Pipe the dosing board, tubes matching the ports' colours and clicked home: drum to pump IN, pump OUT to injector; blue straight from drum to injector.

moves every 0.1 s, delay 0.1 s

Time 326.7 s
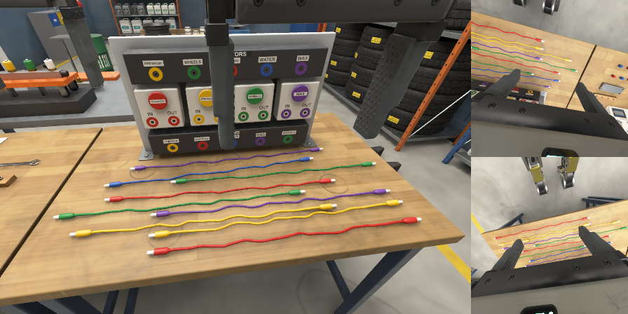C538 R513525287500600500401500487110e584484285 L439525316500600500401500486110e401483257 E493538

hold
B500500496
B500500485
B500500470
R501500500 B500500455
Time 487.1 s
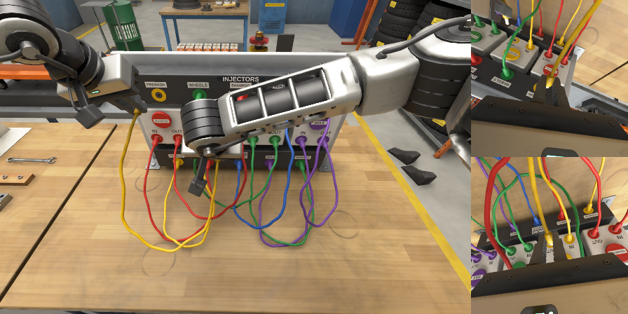C546 R490596342500584554400499502013e559528306 L450565347518583552402522499013e385518274 E500546

R508516530500500499500 L507505519501501500500
R505511526 L504503519500501500500
R502506518 L502502514500501500500
R501502510 L501501509
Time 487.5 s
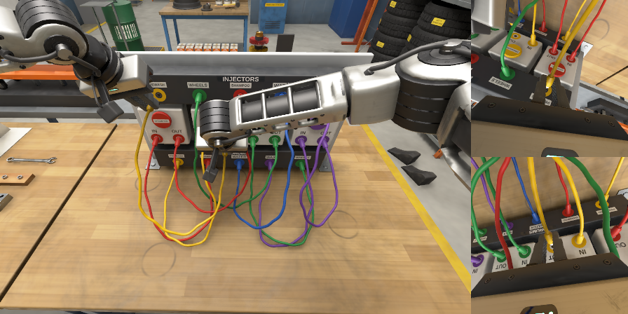C546 R493602354501584554400500502013e558531306 L453567355519583552402521501013e388519279 E500546

R500499504
L500499501
hold
R500500500
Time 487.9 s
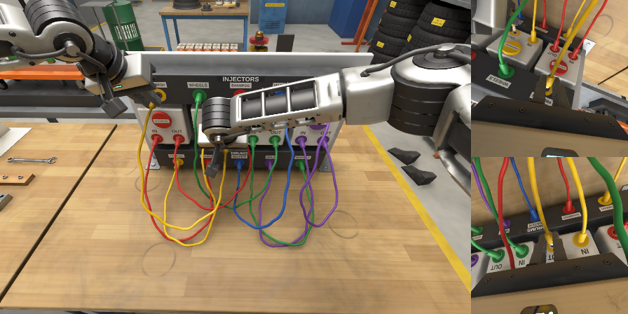C546 R493602356501584554400500502013e558531306 L453567356519583552402521502013e389519279 E500546

hold
R500500501499500500500
R500500503499499500500 L500501503
R500500505499499500500 L501501506500500501500
R501500506 L501501507
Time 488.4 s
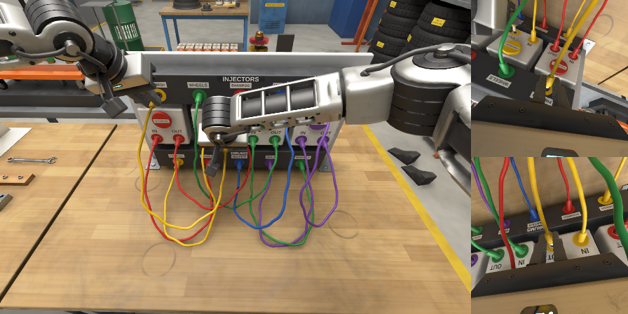C546 R493602356501585553400500501013e558531306 L453567357519583552402521502013e389519280 E500546

R501500507 L500500507
R500500509 L500500508
R500500510 L500500510
R501500509 L500500508
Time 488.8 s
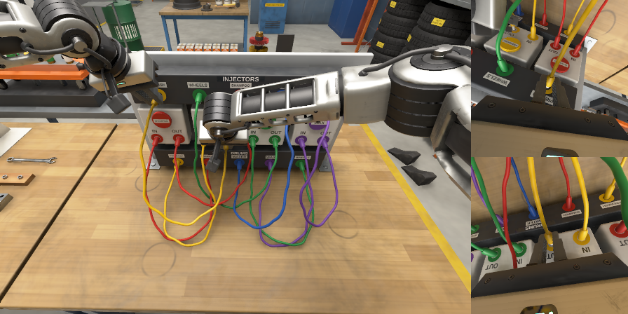C546 R493602359500585553400500501013e557532307 L453567360518583552402520502013e391519282 E500546

R501500508
hold
hold
R501500512501500500500 L500500512502499500500
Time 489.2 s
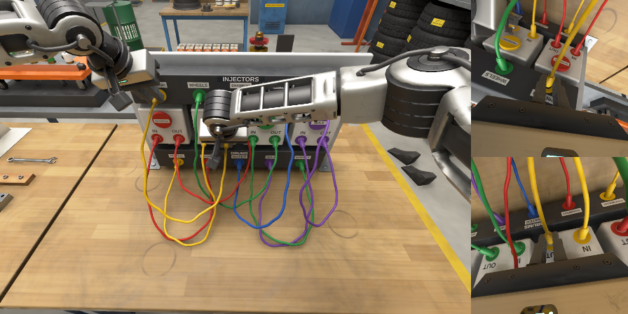C546 R493602361501585552400500501013e556532307 L453567361518584552402520502013e391519283 E500546

R501499520502500500500 L500499520
R501499523504501500500 L499499522504501499500
R500499525507501500500 L499500523507501499500
R501499523505498500500 L500499522506498499500
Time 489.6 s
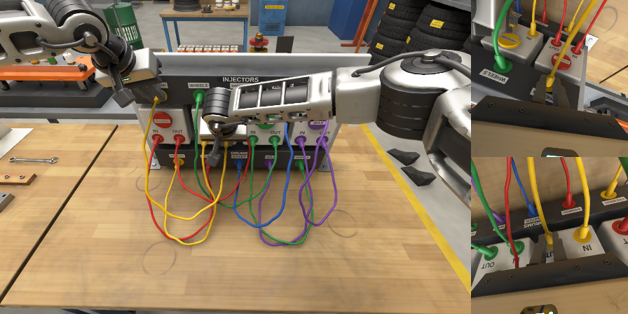C545 R493602364502585552400501502013e554533308 L453567365519583552402520503013e393520286 E500546

R502498523502495501500 L500498523502495500500
R501498524501498501500 L500498523501498499500
R500498522500502501500 L499498522501502499500
R500499511502502501500 L499499511e497495496
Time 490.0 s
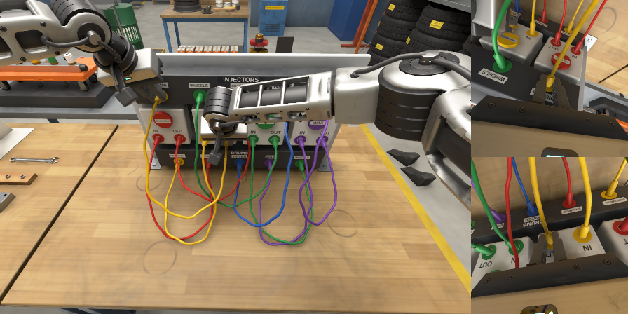C545 R493602365501586551400501501013e554534309 L453567365518585549402520501013e394519288 E500546

R501500499503500501500 L500500499505499499500e491497491
R501500497 L500500497
hold
hold
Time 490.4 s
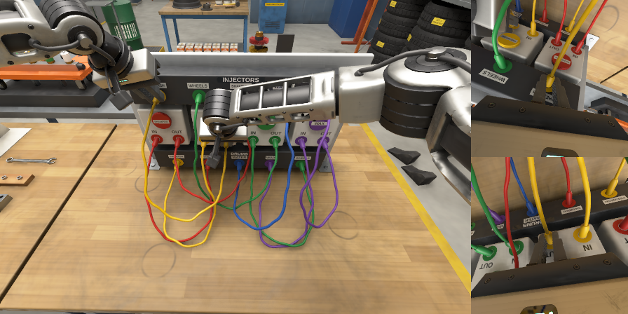C546 R493602361501585552400500501013e556532306 L453568362519583552402521502013e392519282 E500546

hold
hold
hold
hold
R501500497500500500512 L500499497500499500512
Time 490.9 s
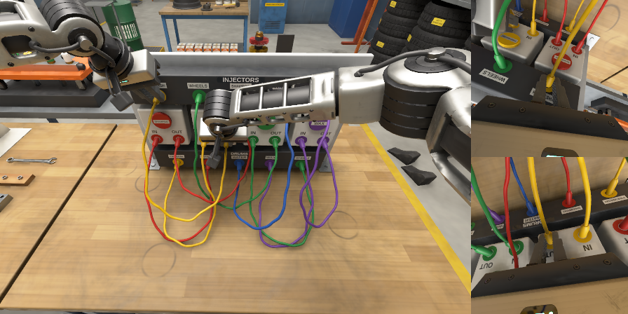C546 R493602362501585553400500501013e556532306 L453567362519583552402521502013e392519282 E500546

hold
hold
L500500500
R500500501 L500500500
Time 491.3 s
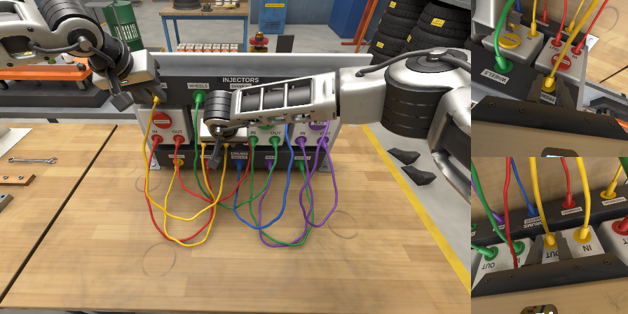C546 R493602361500585553400500501025e556532306 L453567362518583553402521501025e392519282 E500546

R499492492 L498493492500501501500
R498482481499500500500 L496483481
R497473472499499500500 L494478475501502502500
R497468468500498501500 L494478474501502504500
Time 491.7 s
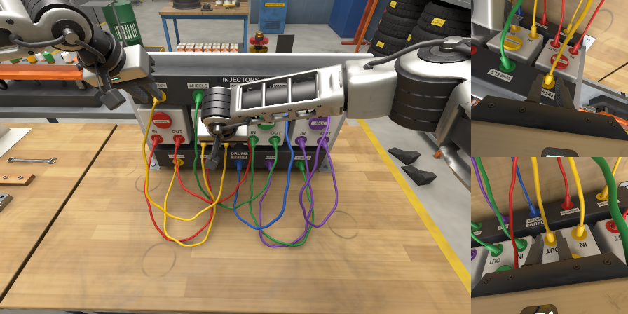C546 R493596354500585552400500501025e559528306 L452562355518583553402519503025e388517278 E500546

R498464467 L494484478501502504500
R499461467501499500500 L495490483501502504500
R501459467502499500500 L495494486501502503500
R504458467502498500500 L495495487501501502500
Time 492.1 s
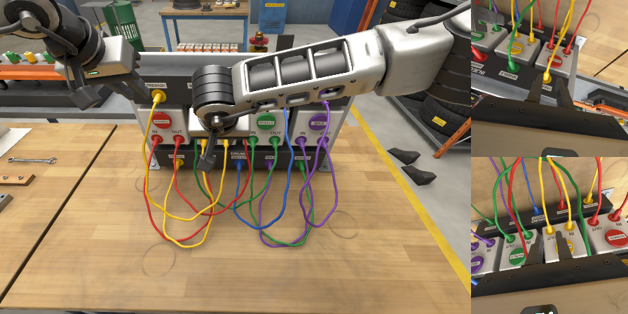C546 R492582342498584554400499499025e562520305 L450557348515583554401514506025e385516274 E500546

R515460470 L495496487501501502500
R526464474501499500500 L495497487501501502500
R537470480501499499500 L495497487500501502500
R544476485 L496497488500501502500
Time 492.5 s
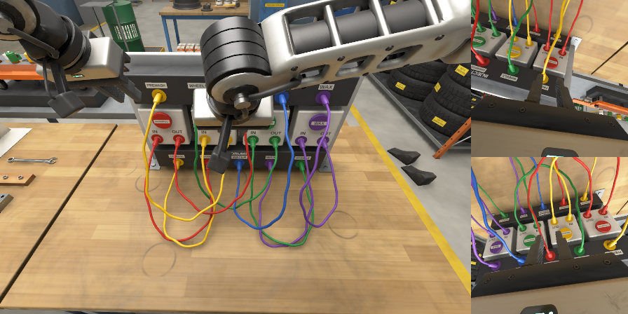C546 R500565330497583556400499496025e571509302 L447555342513582555401511507025e383516270 E500546

R549482490500499499500 L496498490500501502500e497498493
R552487493500499498500 L497498491500501502500e497497493
R553489496499499498500 L496498491500501502500e497498493
R553490497499499498500 L496498491500501502500
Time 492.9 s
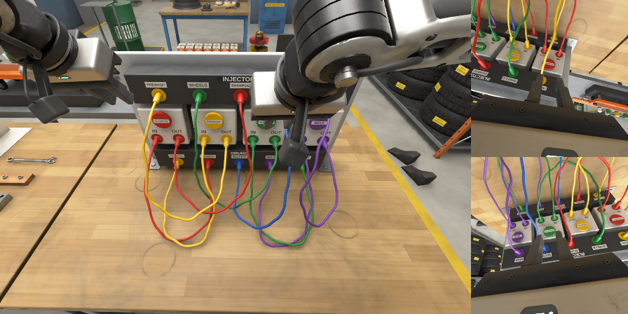C546 R524557326498583556400501495025e597506289 L445553337511583555401508509025e380515266 E500546

R553491497 L495499489500501502500
R553492496499499499500 L495498487500502502500
R550493497499498498500e538512457 L495497485500502503500
R546494497499498498500 L495497484500502503500
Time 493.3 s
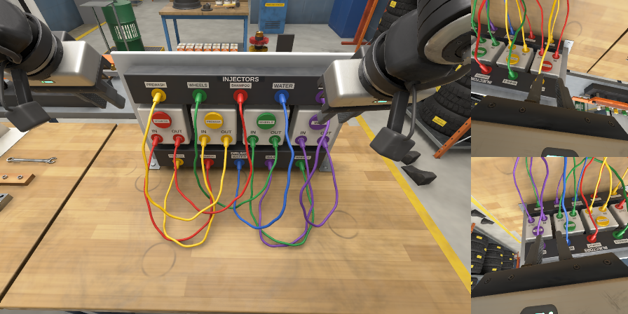C546 R546553324498583555400503492025e616512272 L443552332510583555401504512025e378515262 E500546

R539495497499498499500 L494497484501502503500
R531496498499498499500 L495497485501502503500
R521497499499498499500 L496498488500502502500
R512499500 L497499492
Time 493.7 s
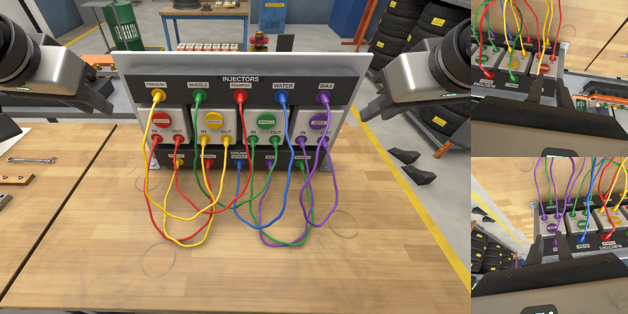C546 R560552323497584554401504489025e624517259 L441551326508583555401500515025e376517258 E500546

R505500500
hold
hold
R500500500
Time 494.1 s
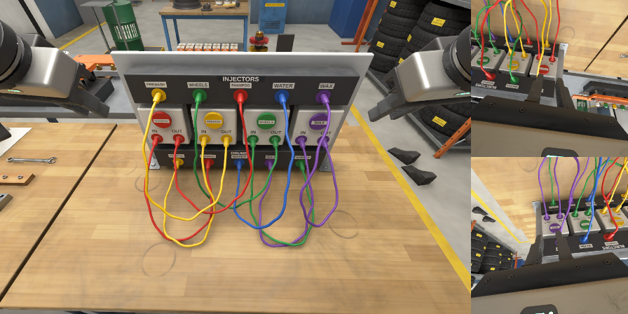C546 R561552323497584554401504489025e624518258 L441551325509583555401500515025e376517257 E500546

hold
hold
hold
hold
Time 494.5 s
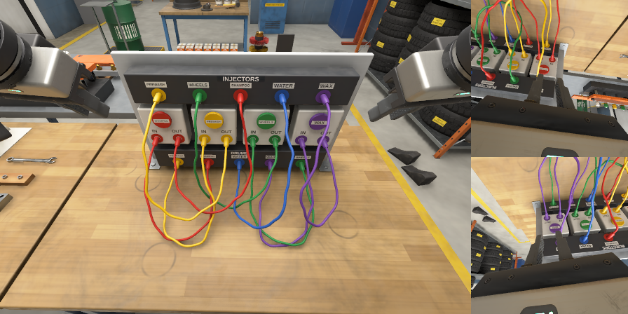C546 R561552323497584554401504489025e624518258 L441551325509583555401500515025e376517257 E500546

hold
hold
hold
hold
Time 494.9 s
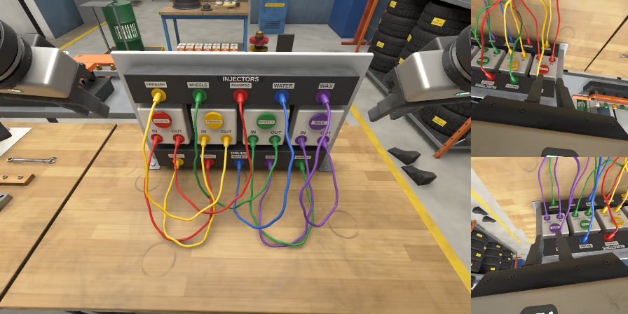C546 R561552323497584554401504489025e624518258 L441551325509583555401500515025e376517257 E500546

done
